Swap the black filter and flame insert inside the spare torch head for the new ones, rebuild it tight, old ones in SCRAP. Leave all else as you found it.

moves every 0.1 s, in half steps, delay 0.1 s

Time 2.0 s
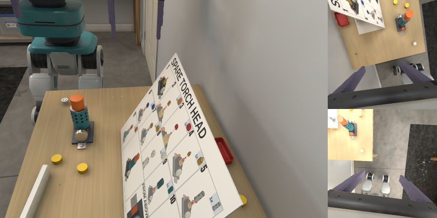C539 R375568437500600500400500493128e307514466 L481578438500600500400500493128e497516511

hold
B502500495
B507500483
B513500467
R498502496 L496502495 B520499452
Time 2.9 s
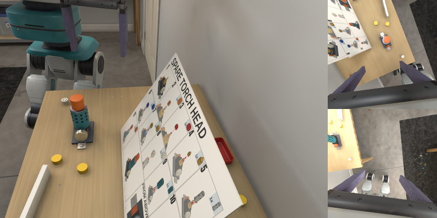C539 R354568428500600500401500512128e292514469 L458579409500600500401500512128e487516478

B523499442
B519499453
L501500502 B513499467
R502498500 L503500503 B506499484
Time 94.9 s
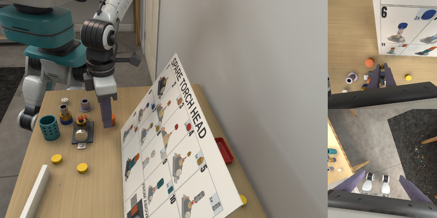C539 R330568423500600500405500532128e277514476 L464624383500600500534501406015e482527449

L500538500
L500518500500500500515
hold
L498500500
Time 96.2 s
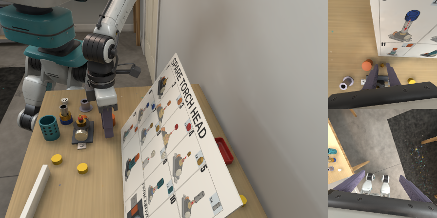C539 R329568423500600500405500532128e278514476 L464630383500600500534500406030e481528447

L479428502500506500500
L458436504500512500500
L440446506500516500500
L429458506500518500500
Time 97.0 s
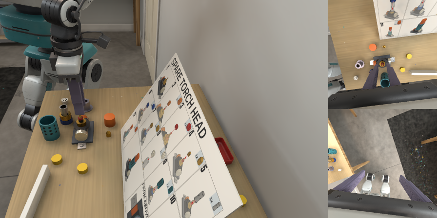C539 R329568423500600500405500532128e278514476 L445612384500600500518500402030e476518449

L498540500
L500522500
L500508500
hold
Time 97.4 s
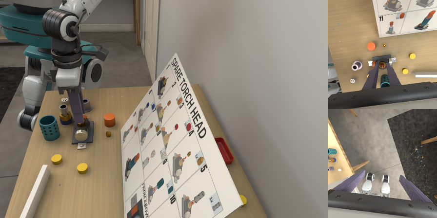C539 R330568423500600500405500532128e278514476 L445619384500600500517500402030e475520446

hold
L500500500500500500470
L500502500
hold
hold
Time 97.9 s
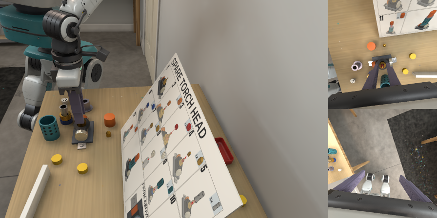C539 R329568423500600500405500532128e278514476 L445619384500600500517500402030e475521446

hold
hold
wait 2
L500490500
L500476500
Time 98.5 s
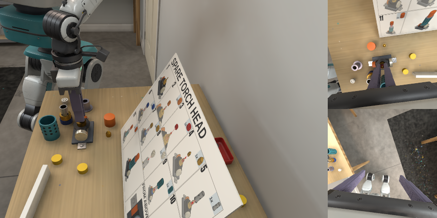C539 R329568423500600500405500532128e278514476 L445619384500600500517500402013e475521446

L502454500
L503442505
L511454525
L521478547e531494547
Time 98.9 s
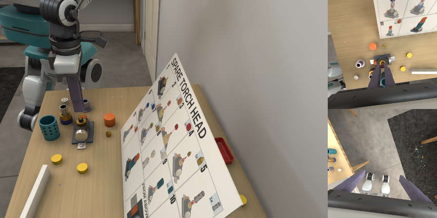C539 R329568423500600500405500532128e278514476 L446609385500600500517500402013e476518449

L532504566e545506558
L536524575e550516563
L530540572
L525552558
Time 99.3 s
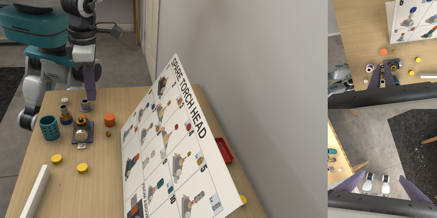C539 R330568423500600500405500532128e278514476 L452611400500600499517499402013e486519461

L517568536
L507582516
L501578506
L500562500
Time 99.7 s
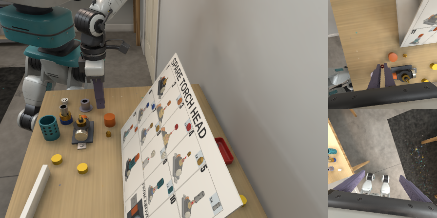C539 R329568423500600500405500532128e277514476 L455627406500600501517501402013e490525464

L500538498
L500518498498500500515
L500506500
hold
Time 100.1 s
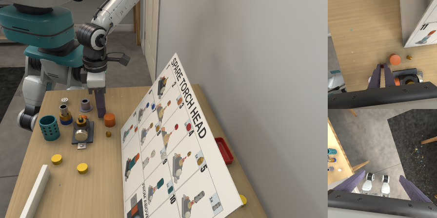C539 R329568423500600500405500532128e277514476 L455634406500600500517500402013e491530461

L500500500
hold
hold
L500488500
L500470500
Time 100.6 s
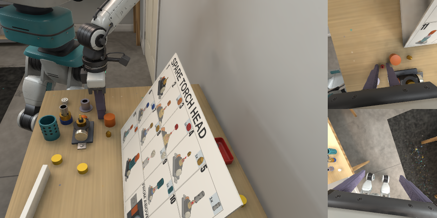C539 R329568423500600500405500532128e277514476 L455634406500600500517500402028e491530461

L500446500
L498428498
L493424484500500498500
L488432467502500492503e474470478
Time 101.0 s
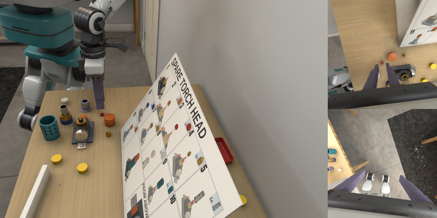C539 R329568423500600500405500532128e278514476 L455623406500600499517499402028e490525465

L482444447505500487500e450462447
L473456433506500483500e429458426
L469466430503500484500e423462427
L472478437501500486500
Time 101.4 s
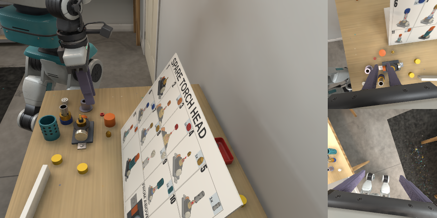C539 R330568423500600500405500532128e278514476 L451610396509600502517500402031e480517455

L479510453500500490500
L488540469
L495556485
L499556496
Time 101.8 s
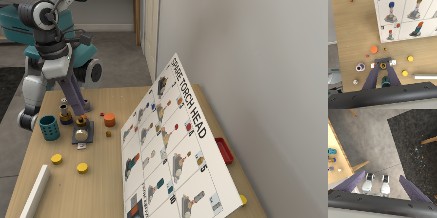C539 R329568423500600500405500532128e278514476 L446613385517598504518501402031e467515443

L502540500
L502522500
L500508500
hold
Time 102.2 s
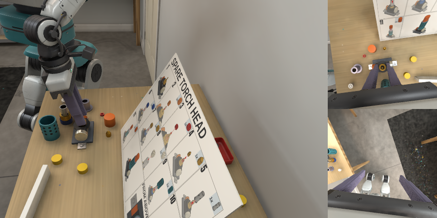C539 R329568423500600500405500532128e278514476 L446621384517599503517500402031e467518440

L500500500
L500500500500500500469
L500502500
hold
hold
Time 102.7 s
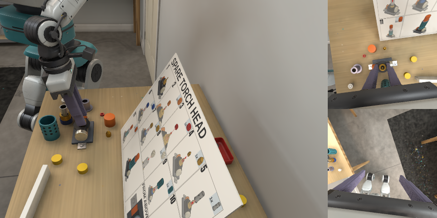C539 R329568423500600500405500532128e278514476 L446621384517599503517500402030e467518440

hold
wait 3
L500488500
L500474500
L500448502
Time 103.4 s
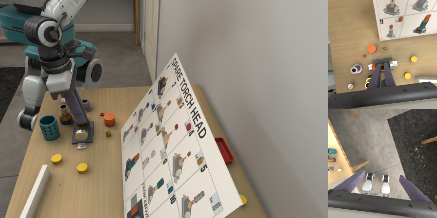C539 R329568423500600500405500532128e278514476 L446621384517599503517500402013e467518440

L505434505
L521432517500508498500
L541444531499514496500
L558470545498524491500
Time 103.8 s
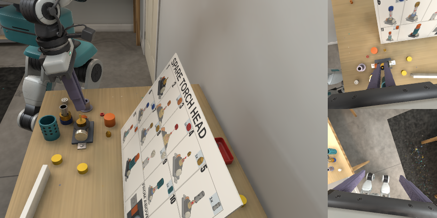C539 R329568423500600500405500532128e278514476 L447609385517599502517500401013e470514446

L567496550496532489500
L571510553496534489500
L571514553498534489500e554518576
L571514551498534489500e539508577
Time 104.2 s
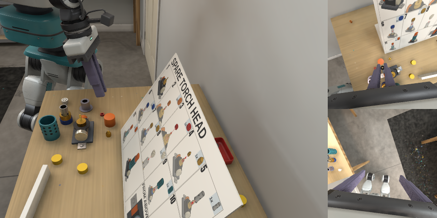C539 R329568423500600500405500532128e278514476 L462605396523597494493495400013e483516461

L572512547496534489500e526494583
L575512542496534489500e514484582
L580510537496534489500e502478580
L584506529496534489500
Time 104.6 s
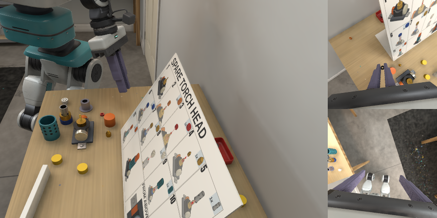C539 R329568423500600500405500532128e278514476 L477607406527595484467494406013e490515480

L585504523498534489500
L586502518498536491500
L587502514496536491500
L587502512494534489500
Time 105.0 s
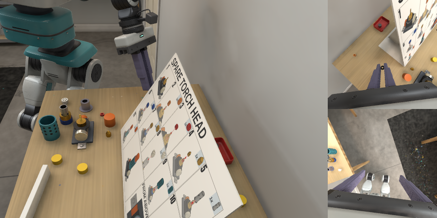C539 R329568423500600500405500532128e278514476 L496609412528593474443494418013e489512495

L585502511496534489500
L585502511496534489500
L586500509496536489500
L584500497496536489500
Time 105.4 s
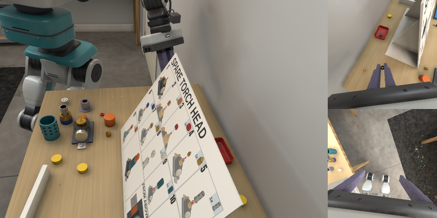C539 R329568423500600500405500532128e278514476 L515609414526589463423496436013e490515506

L580502478496532491500
L570502449497520493500
L558502424
L543500407
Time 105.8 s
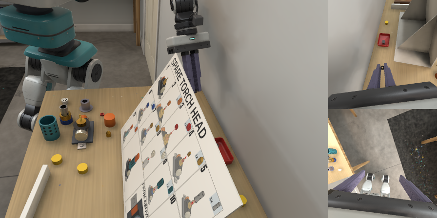C539 R330568423500600500405500532128e278514476 L532609409522587455411499454013e495525507

L533500399
L527498395
L525500395
L525506399
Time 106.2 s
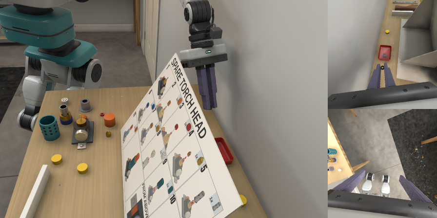C539 R329568423500600500405500532128e278514476 L539609391522587456411499455013e500536487

L521516408
L516542432
L512562453
L507556475
